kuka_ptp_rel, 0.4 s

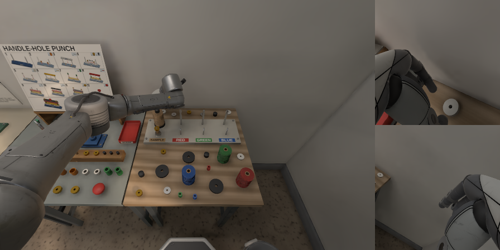R joints -5 86 47 126 91 -96 32, 435 -517 452, 0 0 -100, 100 0 0, 71, tips 9 -10 133, 17 108 136, 6 47 80, -11 44 72. L joints 70 23 -82 63 43 -83 121, 805 132 61, 9 -6 -99, -56 -83 0, 24, tips 15 -23 122, 17 -79 123, 7 -47 80, -11 -44 71. Torso joints 751. Base. Head 0 48. Camera 134 -3 648, 67 0 -75, 0 -100 0

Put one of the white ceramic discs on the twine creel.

R: PTP_REL {A1 -0.06, A2 -0.10, A3 0.01, A4 0.11, A5 -0.08, A6 0.01, A7 0.02}
R: GRIP(71.5)
L: PTP_REL {A1 -1.90, A2 -4.11, A3 -1.18, A4 -9.04, A5 -0.62, A6 3.94, A7 1.00}
SET_torso({t1 0.9})
